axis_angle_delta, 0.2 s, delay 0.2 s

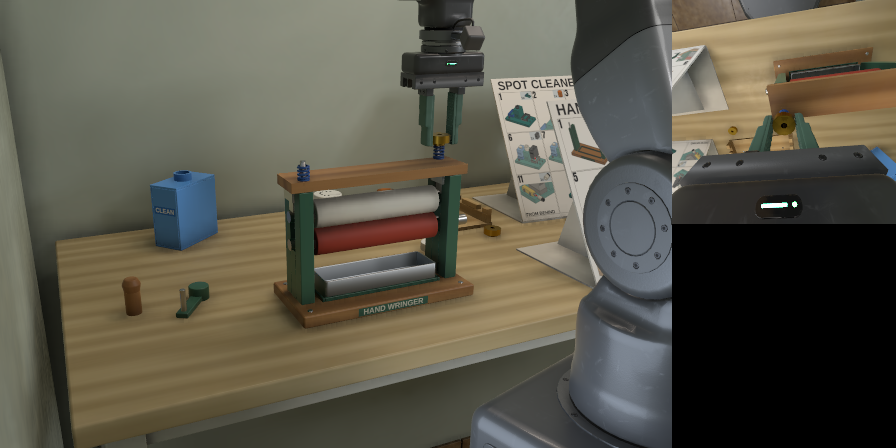R 492 -177 1045, 0 0 -100, 31 95 0, 31. Base. Camera -160 549 1230, 74 -60 -32, -63 -78 0

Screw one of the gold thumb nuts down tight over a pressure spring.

position: 0.0 0.0 0.0; rotation: 0.00 0.00 -1.00 53.4; gripper: 0.1
base: 0.0 0.0 0.0
